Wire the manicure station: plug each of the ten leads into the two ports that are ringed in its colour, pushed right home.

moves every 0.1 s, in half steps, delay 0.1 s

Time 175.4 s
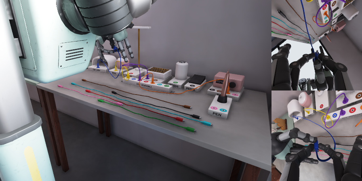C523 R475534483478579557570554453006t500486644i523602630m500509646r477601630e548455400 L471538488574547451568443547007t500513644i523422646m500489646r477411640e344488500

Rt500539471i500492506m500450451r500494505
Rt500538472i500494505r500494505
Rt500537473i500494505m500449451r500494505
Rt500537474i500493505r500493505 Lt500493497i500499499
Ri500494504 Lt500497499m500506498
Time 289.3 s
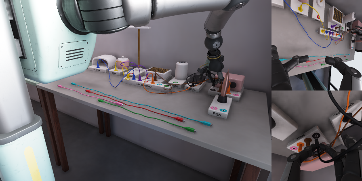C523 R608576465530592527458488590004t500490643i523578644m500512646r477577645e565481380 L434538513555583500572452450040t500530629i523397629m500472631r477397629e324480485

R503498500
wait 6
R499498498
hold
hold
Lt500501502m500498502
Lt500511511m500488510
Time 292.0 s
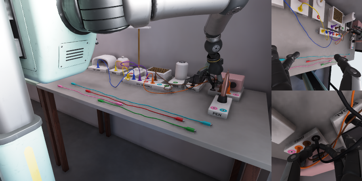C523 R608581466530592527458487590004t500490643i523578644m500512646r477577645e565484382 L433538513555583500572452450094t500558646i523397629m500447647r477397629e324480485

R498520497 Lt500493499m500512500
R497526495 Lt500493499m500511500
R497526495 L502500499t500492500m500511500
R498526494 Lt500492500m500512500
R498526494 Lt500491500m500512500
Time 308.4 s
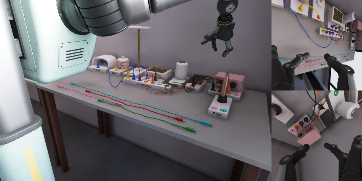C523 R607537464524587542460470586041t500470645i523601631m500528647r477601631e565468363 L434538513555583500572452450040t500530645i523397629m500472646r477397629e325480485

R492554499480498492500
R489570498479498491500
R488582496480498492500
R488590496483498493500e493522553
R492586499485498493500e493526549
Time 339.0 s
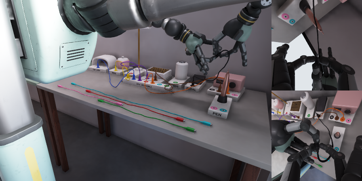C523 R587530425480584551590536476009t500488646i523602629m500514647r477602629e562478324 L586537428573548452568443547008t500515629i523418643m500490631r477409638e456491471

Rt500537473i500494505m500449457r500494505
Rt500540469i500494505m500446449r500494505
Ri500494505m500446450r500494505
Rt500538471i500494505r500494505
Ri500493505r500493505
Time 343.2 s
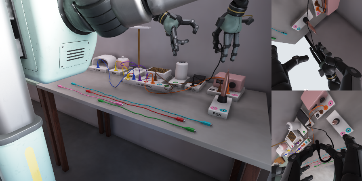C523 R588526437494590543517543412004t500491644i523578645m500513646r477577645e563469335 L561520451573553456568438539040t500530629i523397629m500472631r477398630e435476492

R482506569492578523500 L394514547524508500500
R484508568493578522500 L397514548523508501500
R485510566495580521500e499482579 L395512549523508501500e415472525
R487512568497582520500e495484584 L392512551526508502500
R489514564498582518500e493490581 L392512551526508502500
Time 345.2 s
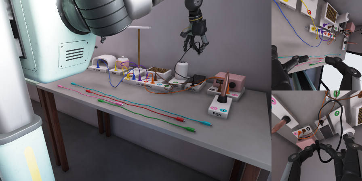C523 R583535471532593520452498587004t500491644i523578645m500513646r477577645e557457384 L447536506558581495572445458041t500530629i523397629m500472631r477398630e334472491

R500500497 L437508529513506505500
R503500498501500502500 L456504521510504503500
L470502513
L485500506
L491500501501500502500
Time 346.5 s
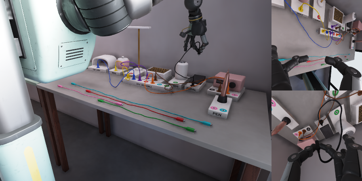C523 R583535471532593520453497588004t500491644i523578645m500513646r477577645e557457384 L433538513555583500572452450041t500530629i523397629m500472631r477398630e324480485

hold
hold
R505506494t500534476i500499500m500449458r500499501
R513514491t500529481i500498501m500454466
R522524487t500525486i500498501m500460475r500498501e504510499
R530532484500502500500t500520489m500466480
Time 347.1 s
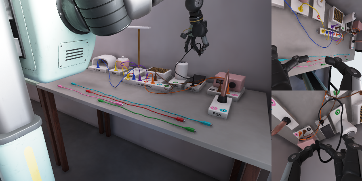C523 R585537471532593520453497588004t500491644i523577645m500513646r477577645e558458384 L433538513555583500572452450041t500530629i523397629m500472631r477398630e324480485

R536542482t500519491m500468483r500499500
R539552480t500517492i500501500m500471485r500501500
R539560480t500516492m500473486
R536560482t500515493m500475488
R530562484t500514494m500477489
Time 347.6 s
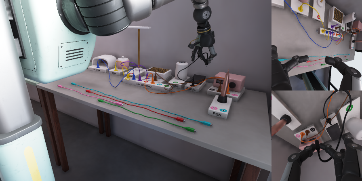C523 R595551466532593519454498589005t500490644i523577646m500513647r477577646e561466381 L433538513555583500572452450041t500530629i523397629m500472631r477398630e324480485

R524564486502502499500t500513494i500500499m500478490
R518566490t500512495m500479491e511548505
R514566492m500480491e509548509
R514560495t500511496m500481492e503536515
R517548500t500510496m500482493
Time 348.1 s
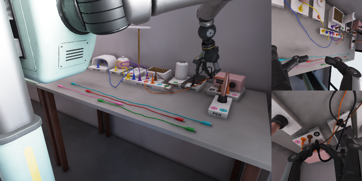C523 R602569464532593519455497589006t500490645i523577645m500514647r477577646e564477382 L433538513555583500572452450041t500530629i523397629m500472631r477398630e324480485

R519534506m500483493
R519522509t500509496m500485493
R517512510500500500500t500508497m500487495e497526520
R512506506t500507497m500488495e498524514
R510502503r500501499
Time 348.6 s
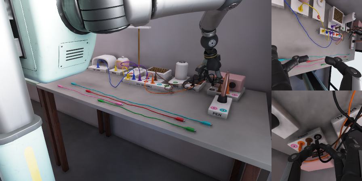C523 R606576466532593519455497589007t500490645i523578645m500514647r477577646e563482385 L433538513555583500572452450041t500530629i523397629m500472631r477398630e324480485

Rt500506498i500501500
R500498500m500488496r500502499
Ri500501500
Ri500501500
Ri500502499m500490496r500502499
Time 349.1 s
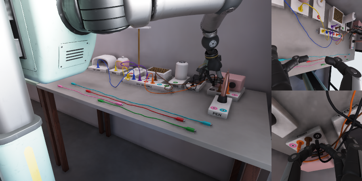C523 R607577467532593519455497589007t500489645i523580644m500514648r477579644e563483386 L433538513555583500572452450041t500530629i523397629m500472631r477398630e324480485

Rt500505498i500504498m500491497r500504498
Rt500504498i500506497m500493497r500507497
Rt500504499i500508496r500508496
Rt500503499i500508495m500494498r500508495
Rt500507497i500508495m500488495r500507495
R498502497508502497500t500520489i500505497m500469483r500505497
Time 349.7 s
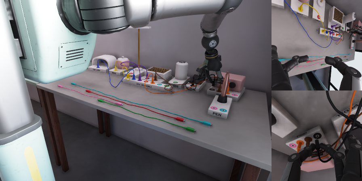C523 R607577467532593519455497589008t500489645i523589640m500514647r477588640e563483386 L433538513555583500572452450041t500530629i523397629m500472631r477398630e324480485

R495504496515504497500t500533478i500500501m500452464r500500501
R497504495517504496500t500540470i500494504m500445449r500494504 L499498496
R497502495514502495500i500495503r500494504
Rt500538471i500498501r500498501
R497500500503500500500i500497502r500497502
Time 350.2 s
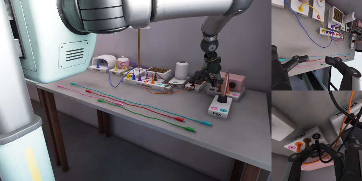C523 R607578466536589528457489590004t500492644i523587641m500513647r477587641e566485378 L433538513555583500572452450041t500530629i523397629m500472631r477398630e324480485

Ri500495503
hold
Ri500498501
hold
Ri500499500
hold
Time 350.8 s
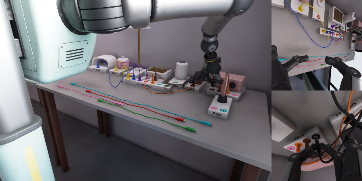C523 R607578467536589529457488590004t500492644i523583643m500513647r477584643e566485378 L433538513555583500572452450041t500530629i523397629m500472631r477398630e324480485

Ri500498501
R502504496504498499500i500497501
R504510495509496499500
R501508494507498500500
R499504498i500498501
R499504498
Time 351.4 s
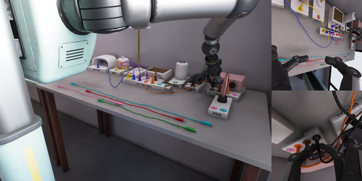C523 R607580466535588533456485588004t500492644i523580644m500513647r477584643e567487375 L433538513555583500572452450041t500530629i523397629m500472631r477398630e324480485

R499506498
R499506498
R499506498
R499508498
R500510497
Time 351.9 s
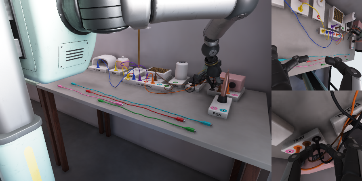C523 R607581466535587533456485588004t500492643i523578645m500514647r477584643e567487375 L433538513555583500572452450041t500530629i523397629m500472631r477398630e324480485

R499508496500498500500
hold
hold
hold
R499508496
R498510497
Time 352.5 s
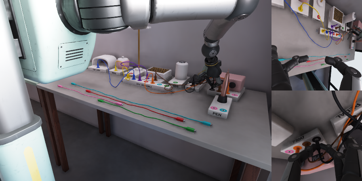C523 R607582466535587534455484588004t500492643i523578645m500514647r477584643e567488375 L433538513555583500572452450041t500530629i523397629m500472631r477398630e325480485

R498512497
R499514496
R499514496
R498516494
hold
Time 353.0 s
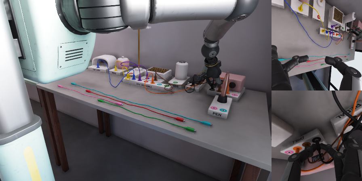C523 R607582466536587534455484588004t500493643i523578645m500514647r477584643e567488375 L433538513555583500572452450041t500530629i523397629m500472631r477398630e325480485

hold
hold
R499516496
R499518496
R499520496
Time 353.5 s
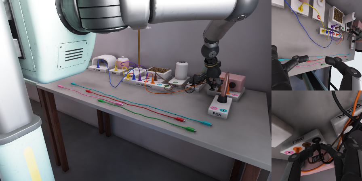C523 R607582466536587534455484588004t500493643i523578645m500514647r477584643e567488375 L433538513555583500572452450041t500530629i523397629m500472631r477398630e325480485

R501522494
R501522494
R500524493
R500526493t500534474
hold
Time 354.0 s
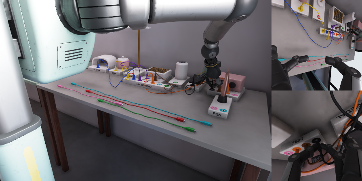C523 R607583467536587535455484588003t500495641i523578645m500516647r477584643e567489375 L433538513555583500572452450041t500530629i523397629m500472631r477398630e325480485

hold
hold
hold
R500516493t500531477m500442447
R500510493
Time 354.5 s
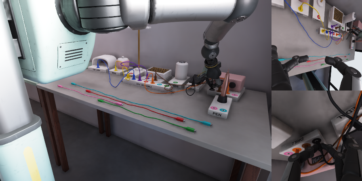C523 R607583467536587535455483588003t500496640i523578645m500517647r477584643e567489375 L433538513555583500572452450041t500530629i523397629m500472631r477398630e325480485

R500506493
R500502493
R500498493
hold
R499498496
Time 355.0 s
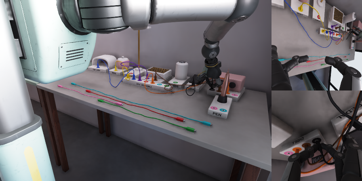C523 R607583467535587534455484588003t500496640i523578645m500516648r477584643e567489375 L433538513555583500572452450041t500530629i523397629m500472631r477398630e324480485

hold
hold
R499496496497500500500t500528480i500502499m500445453r500502499
R499496496494500499500t500513493i500511494m500462477r500508494
R499496498492500499500t500492502i500517489m500490495r500513491
R498496501490498500500t500485504i500517489m500502499
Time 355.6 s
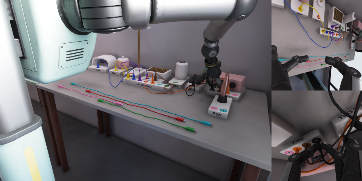C523 R607583466535588532455486588004t500494641i523584642m500516648r477588640e567488376 L433538513555583500572452450041t500530629i523397629m500472631r477398630e324480485

R498496504487498499500t500485504i500513491m500503499r500511492
R497496507486498498500t500486503m500504499
R496494508486498498500t500494501i500506496m500503499r500504496
R497494507486496498500t500499500r500504496
R499494506486496498500
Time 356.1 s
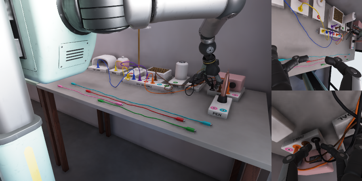C523 R607582468536591522453498588022t500478645i523602630m500518646r477599632e564487385 L433538513555583500572452450041t500530629i523397629m500472631r477398630e324480485

R496494505487498499500t500502500m500502501
R496496505492500499500
R498498501494500499500i500502498
R499498498m500502501
hold
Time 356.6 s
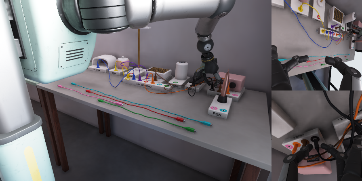C523 R607582469536592514452506587021t500480645i523601631m500519646r477599632e561486392 L433538513555583500572452450041t500530629i523397629m500472631r477398630e324480485

hold
Rm500501501
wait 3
Rm500501500
R500498497501500502500t500504500i500502498m500496500r500504497
R502498496503500508500t500507498i500501499m500488496r500503497
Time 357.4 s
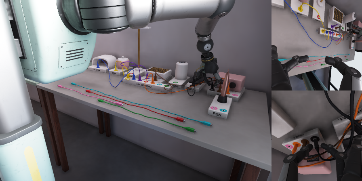C523 R606582469537592514452506587021t500480645i523601631m500519647r477599632e561486392 L433538513555583500572452450041t500530629i523397629m500472631r477398630e324480485

R504498495504500512500t500501500i500502498m500498500r500503497
R505498494505500514500t500503499i500502498m500496498
R505498494506500515500t500500501i500503497m500503501
R504498492505502514500
R503496493504502509500
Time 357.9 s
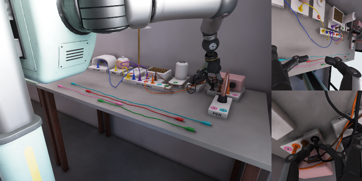C523 R607581468526595518451497587012t500484644i523600631m500513646r477602629e562487390 L433538513555583500572452450041t500530629i523397629m500472631r477398630e324480485

hold
hold
hold
hold
Rt500501500i500502498
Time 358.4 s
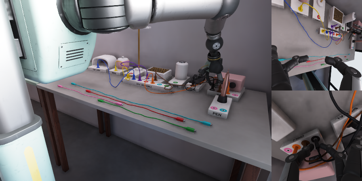C523 R608581468523595519452494588014t500484645i523600631m500516647r477602629e562487389 L433538513555583500572452450041t500530629i523397629m500472631r477398630e324480485

Rt500505500m500496500
Rt500506500m500495500
Ri500503497m500498500
Rt500503499m500495498
Rt500520490i500501499m500469484r500497503
Rt500534478i500498501m500451463r500494505
